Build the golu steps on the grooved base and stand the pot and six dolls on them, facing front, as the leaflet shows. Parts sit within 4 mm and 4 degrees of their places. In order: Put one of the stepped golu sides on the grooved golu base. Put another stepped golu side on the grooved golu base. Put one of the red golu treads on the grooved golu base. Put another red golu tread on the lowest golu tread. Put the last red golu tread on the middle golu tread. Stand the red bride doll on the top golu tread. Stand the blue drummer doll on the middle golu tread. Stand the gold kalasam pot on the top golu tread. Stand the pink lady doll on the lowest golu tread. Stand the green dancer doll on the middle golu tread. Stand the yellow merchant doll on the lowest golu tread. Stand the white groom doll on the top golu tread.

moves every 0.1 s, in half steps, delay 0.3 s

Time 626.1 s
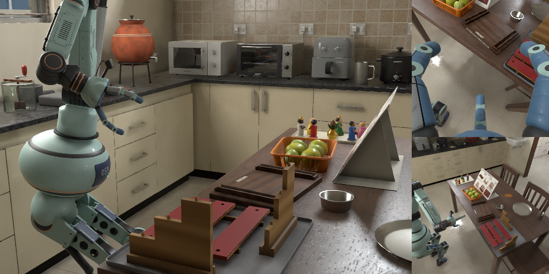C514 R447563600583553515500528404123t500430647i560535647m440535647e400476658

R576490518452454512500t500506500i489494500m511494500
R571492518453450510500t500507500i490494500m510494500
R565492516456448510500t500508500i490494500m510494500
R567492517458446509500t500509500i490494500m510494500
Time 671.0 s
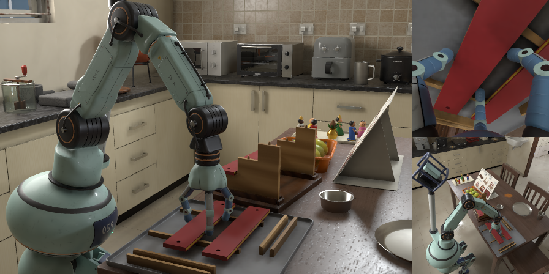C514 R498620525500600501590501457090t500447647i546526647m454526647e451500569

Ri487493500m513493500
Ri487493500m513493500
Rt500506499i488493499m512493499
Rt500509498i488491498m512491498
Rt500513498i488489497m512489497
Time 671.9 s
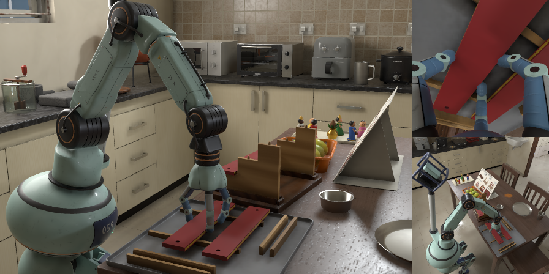C514 R499620525500600501590500457063t500451647i529519647m471519647e451500570

hold
R501472506
R502442514
R505420531
R506414542500502500500
R509410549500504500500
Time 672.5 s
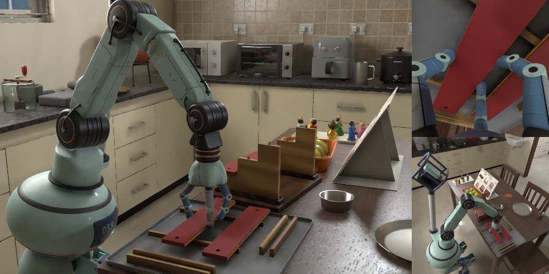C514 R499613526500600501590500457062t500451647i528519647m471519647e448497572

R511410553502504501500
R517420562502504501500
R525432571502504501500
R538448577502504501500
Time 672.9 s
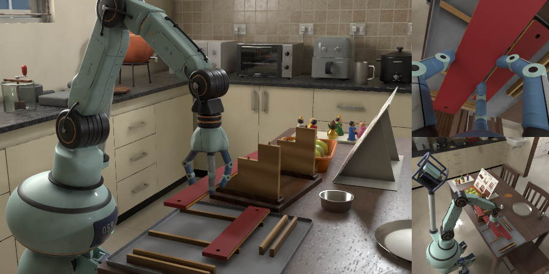C514 R501594536500600500589500455062t500451647i528519647m471519647e439491582

R546464583501506498500
R552476588501506498500
R554486589502504501500
R558494587502504501500
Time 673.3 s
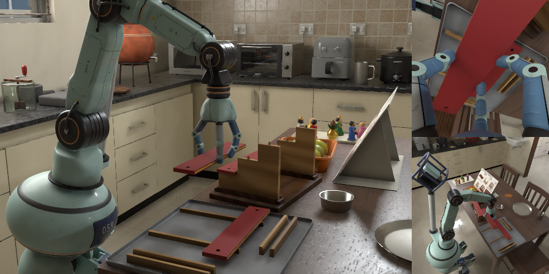C514 R508582553500600500588500452062t500451647i528519647m471519647e435488588

R558496587503504500500
R558496590501504498500
R556496586501504498500
R559498588501504498500
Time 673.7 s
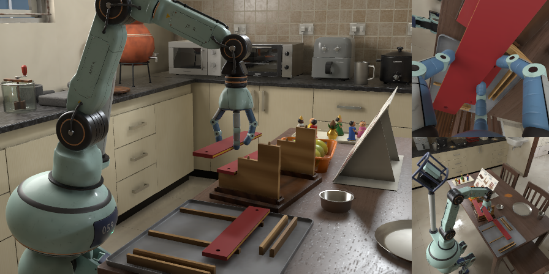C514 R521580573499600500586501449062t500451647i528519647m471519647e440490590

R561504582501504498500
R566514573503504500500
R566526556
R554534527501502498500
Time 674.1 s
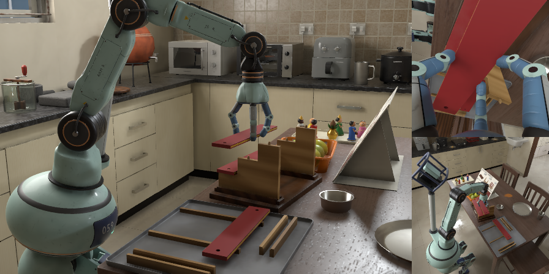C514 R533579591500600500584500446062t500451647i528519647m471519647e450494593

R539534504
R521520495
hold
hold
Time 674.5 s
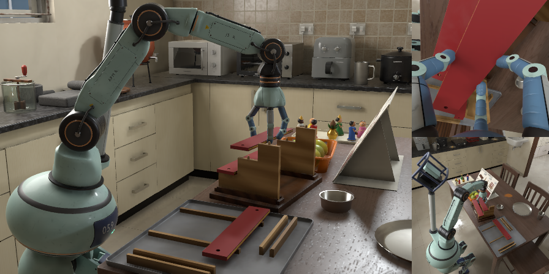C514 R545586599500600500583500445062t500451647i528519647m471519647e462501595

hold
R500502500
R503504500
R507506498
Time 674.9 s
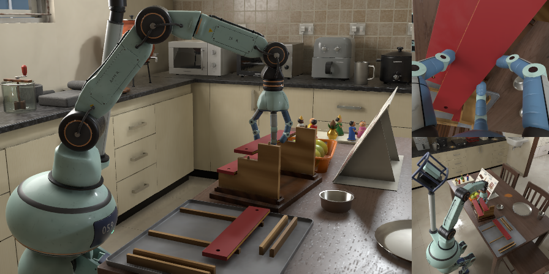C514 R546586598500600500583500445062t500451647i528519647m471519647e462502595

R507508498
R504508498
R502508501
R500510500
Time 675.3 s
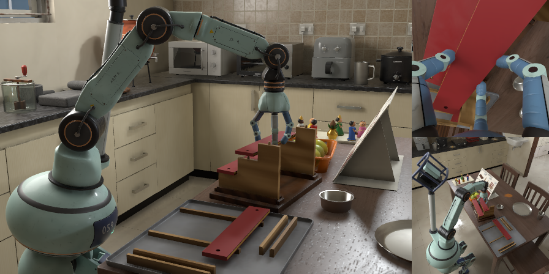C514 R547588598500600500583500445062t500451647i528519647m471519647e463503595

R500510500
R500508500
R500508500
R500506500
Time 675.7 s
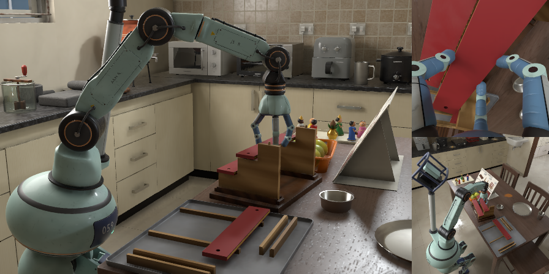C514 R548590598500600500583500445062t500451647i528519647m471519647e464503595

R500504500
R500504500
R500506500
R500500500
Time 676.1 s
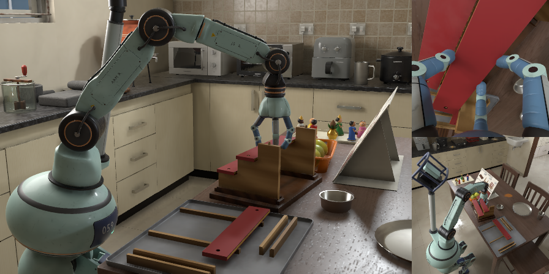C514 R548591598500600501583500445062t500451647i528519647m471519647e464504595

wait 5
Rt500491500i512507500m489506500
Rt500484499i514508501m486508501
Rt500478497i516509501m484509501
Rt500491499i514508500m486508500
Rt500505501i507503499m494503499
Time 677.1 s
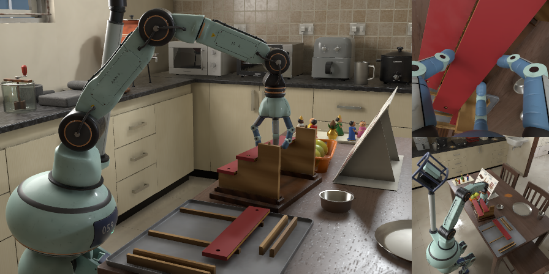C514 R548591598500600501583500445078t500443647i536523647m464522647e464504595

Rt500511502i502499499m499499499
Rt500509501i499497499
hold
Ri499499500m501499500
